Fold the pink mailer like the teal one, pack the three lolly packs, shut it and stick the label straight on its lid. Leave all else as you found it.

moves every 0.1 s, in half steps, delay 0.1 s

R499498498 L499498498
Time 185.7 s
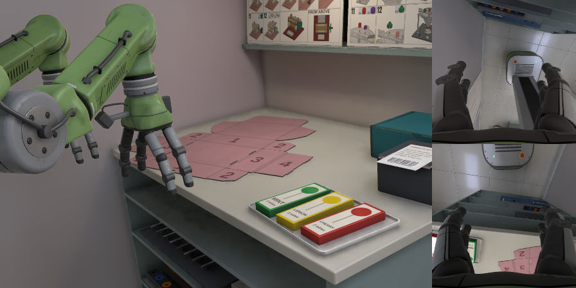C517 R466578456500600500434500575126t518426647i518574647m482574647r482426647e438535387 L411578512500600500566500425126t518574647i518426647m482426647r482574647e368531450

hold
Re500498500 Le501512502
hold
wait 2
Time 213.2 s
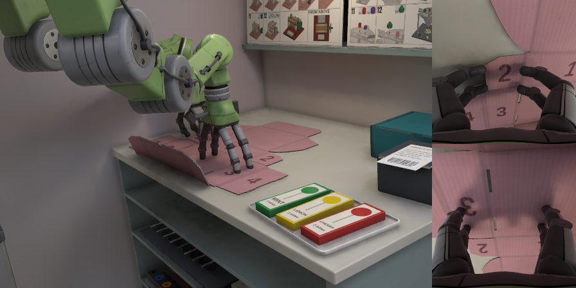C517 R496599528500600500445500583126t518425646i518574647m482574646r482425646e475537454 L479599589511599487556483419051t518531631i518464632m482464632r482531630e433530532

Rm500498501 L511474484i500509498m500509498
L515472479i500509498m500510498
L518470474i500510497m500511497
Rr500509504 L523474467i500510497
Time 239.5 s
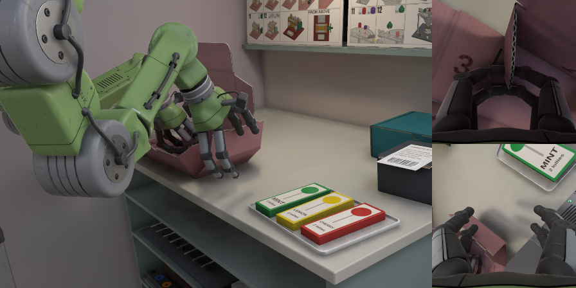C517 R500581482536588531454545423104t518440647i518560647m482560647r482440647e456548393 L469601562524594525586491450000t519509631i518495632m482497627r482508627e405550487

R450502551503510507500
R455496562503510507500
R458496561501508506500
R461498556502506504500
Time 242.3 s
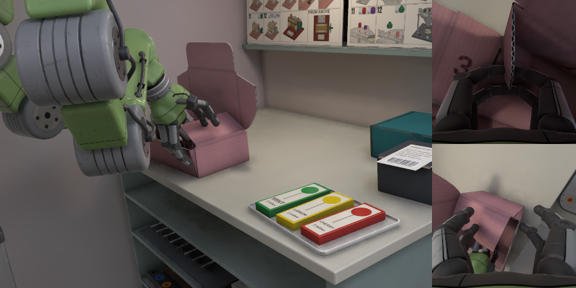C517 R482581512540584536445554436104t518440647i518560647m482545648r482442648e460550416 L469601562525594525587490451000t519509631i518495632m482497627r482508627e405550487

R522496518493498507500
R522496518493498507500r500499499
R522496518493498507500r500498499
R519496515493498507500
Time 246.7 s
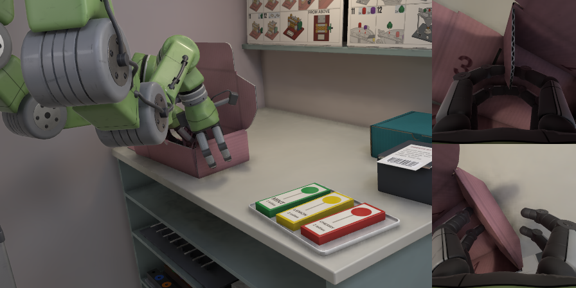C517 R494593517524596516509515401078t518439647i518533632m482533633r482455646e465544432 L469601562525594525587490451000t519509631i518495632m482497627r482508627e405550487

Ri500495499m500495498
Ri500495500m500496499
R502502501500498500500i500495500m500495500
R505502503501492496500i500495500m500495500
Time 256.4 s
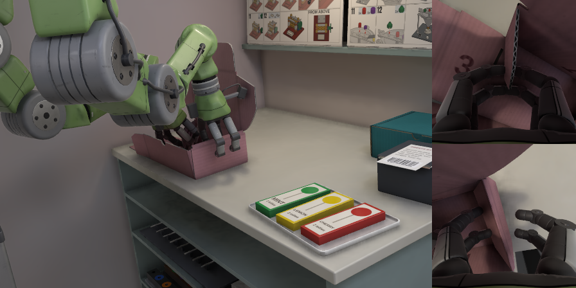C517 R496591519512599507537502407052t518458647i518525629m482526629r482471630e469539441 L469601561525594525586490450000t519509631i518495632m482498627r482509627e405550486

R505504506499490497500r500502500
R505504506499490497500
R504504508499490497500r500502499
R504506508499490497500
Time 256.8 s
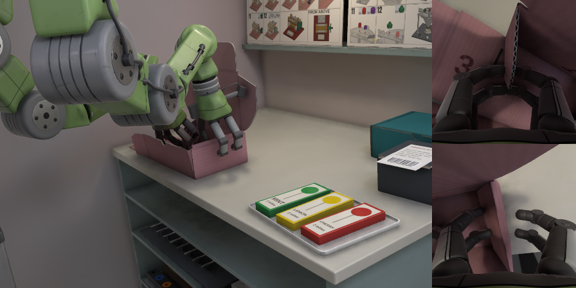C517 R497591520514599509544502410050t518460646i518526629m482526629r482472630e469539441 L469601561525593525586491450000t519509631i518495632m482498627r482509627e405550486

R504506508499490497500
R504506508498490499500
R503504507498494499500
hold
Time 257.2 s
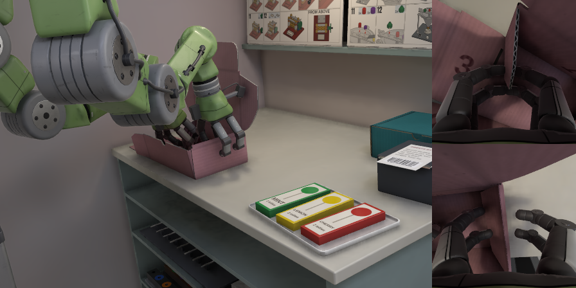C517 R497592521515598510549501413050t518460646i518526629m482526629r482472629e469539441 L469601561525593525586491450000t519509631i518495632m482498627r482509627e405550486

hold
hold
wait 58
R503506502505496489500
R504510501511494476500
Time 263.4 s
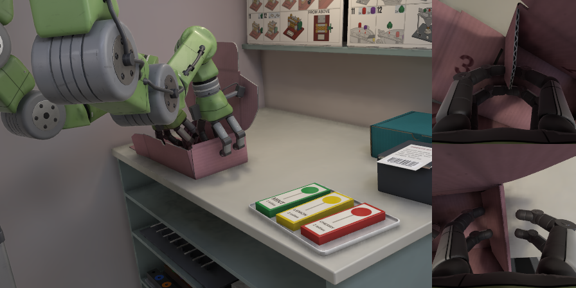C517 R498592521520597513551501414050t518460646i518526629m482526629r482472629e468539440 L469601561525593525586491450000t519509631i518495632m482498627r482509627e405550486

R506512499513494470500
R507512497513494470500
R507514497513494470500
R507516497512494472500
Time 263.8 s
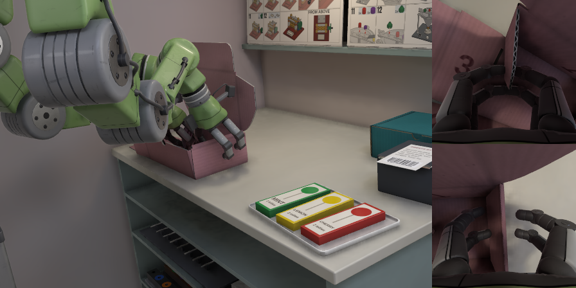C517 R499593521537590523554499416050t518460646i518526629m482526629r482469629e464545432 L469601561525593525586490450000t519509631i518495632m482498627r482509627e405550486

R504514498508496481500
Rr500505500
Rt500501500i500499500m500499500r500506500
Rt500502500i500498499m500498499r500507499
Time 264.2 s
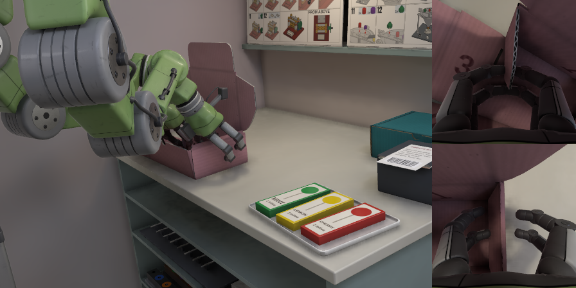C517 R499593521544586528555499417047t518461646i518525628m482525629r482469629e463546428 L469601561525593525586490450000t519509631i518495632m482498627r482509627e405550486

Rt500503500i500497499m500497499r500508499
R504508498t500504500i500497499m500497499r500509499
Rt500504499i500497499m500497499r500510498
Rt500504499i500497499m500497499r500511498
Ri500497499m500497499r500511497
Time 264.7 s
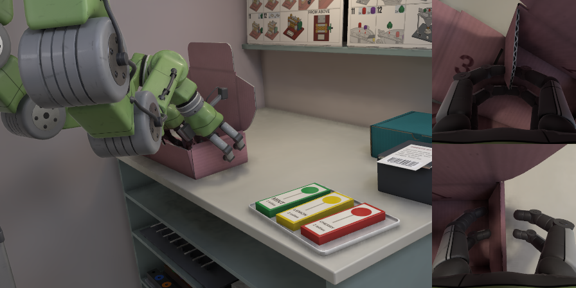C517 R499593521544586528555499417040t518466646i518521628m482522628r482470629e463547428 L469601561525593525586490450000t519509631i518495632m482498627r482509627e405550486

Rt500503500i500497499m500497499r500512497
Rt500508494i500489498m500488498r500521495
Rt500510488i500489497m500488497r500522494
Rt500509488i500490497m500490497r500522493
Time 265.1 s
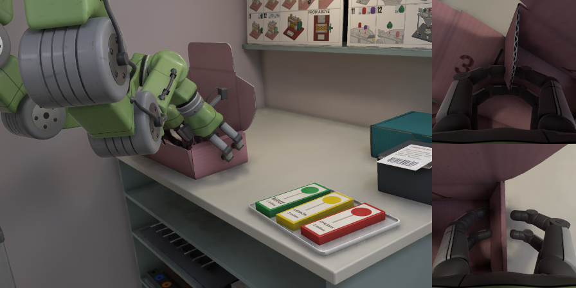C517 R499594522544586527555499417020t518476637i518511625m482511625r482474630e463547429 L469601561525594525586490450000t519509631i518495632m482498627r482509627e405550486

Rt500504493r500521492
Rt500492500i500511505m500511505r500505500
Rt500501498i500514507m500514507r500506500
Ri500513506m500513506r500507500
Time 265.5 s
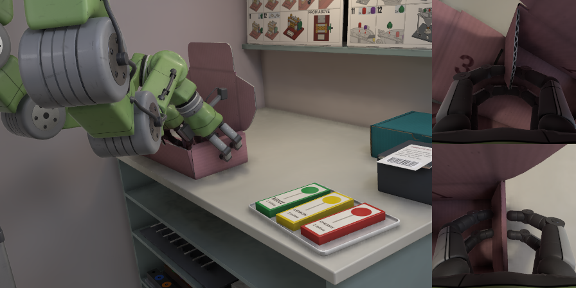C517 R499593521544586528555499417029t518476633i518520630m482520631r482473631e463547428 L469601561525593525586490450000t519509631i518495632m482498627r482509627e405550486

R506510499502498494500t500505497i500504502m500504502r500509499
R504514501503498488500i500499500
R506512499502500489500i500498499m500498499r500511498
Rr500511498
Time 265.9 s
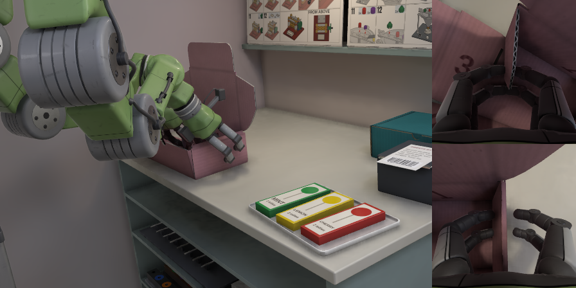C517 R499594522548582530556498417027t518479631i518522631m482522631r482474631e462548427 L469601561525593525586490450000t519509631i518495632m482498627r482509627e405550486

hold
R502502501500500500500r500512498 L502502501500500500500
Rr500512498
Rr500511497
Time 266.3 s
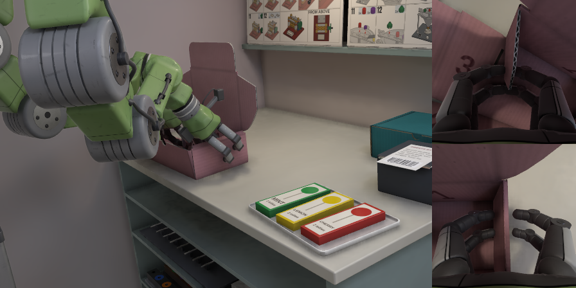C517 R499594522548582530555498417026t518479631i518521631m482521631r482480631e462548427 L469601562524594524586491451000t518510631i518495631m482497629r482507629e406550487

hold
hold
R503504492 L492522497502500497500t500486490m500517488
R504508491501500496500r500506497 L487536494503500495500
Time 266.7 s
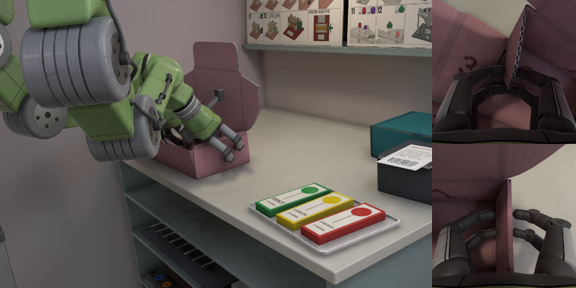C517 R499594522548582530555498417026t518479631i518521631m482521631r482481631e462548427 L469601562525593526586490450000t518510631i518495631m482497628r482508628e405550486

R503512492502500489500r500506497 L486538493
R502516497506500485500 L488538492
R501514498t500502500i500497500m500497500r500504499 L488538492
R501510498501498496500t500505500i500495500m500495500r500501500
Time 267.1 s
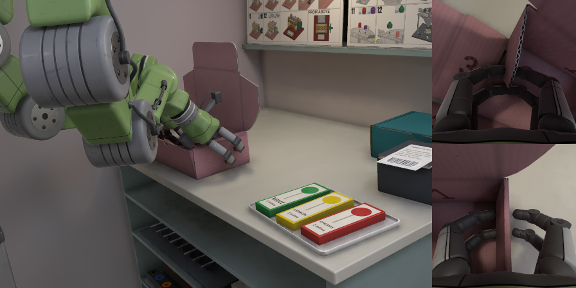C517 R500595522555577533555497417024t518480631i518520631m482520631r482480630e461549424 L469601562526593527586490450000t518510631i518495631m482498627r482509628e405550486

Ri500495500m500495500r500500501
R501508498498500499500t500504500i500495500m500495500r500500501
R501506498t500503500i500495500m500495500r500500501
Ri500495500m500495500
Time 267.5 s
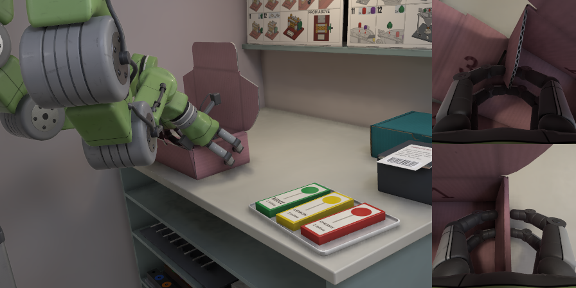C517 R500595521555576534555497417014t518484631i518514631m482514631r482478631e461549424 L469601562526593527586490450000t518510631i518495631m482498627r482509628e405550486

Rt500498500i500495500m500495500r500501500
Rt500499499i500499499m500499499r500502499
Rt500505497i500492495m500492495r500510496
Rt500510494i500485490m500485490r500518491
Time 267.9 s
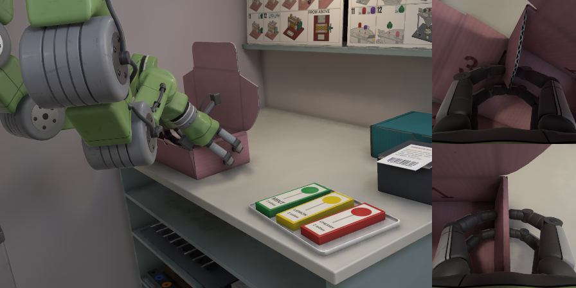C517 R500595521555576534555497417011t518484630i518512630m482511630r482479630e461549424 L469601562526593527586490450000t518510631i518495631m482498627r482509628e405550486

Rt500513492i500481487m500481487r500522488
Rt500512493i500483489m500483489r500518490
Rr500516491
Ri500485491m500485491
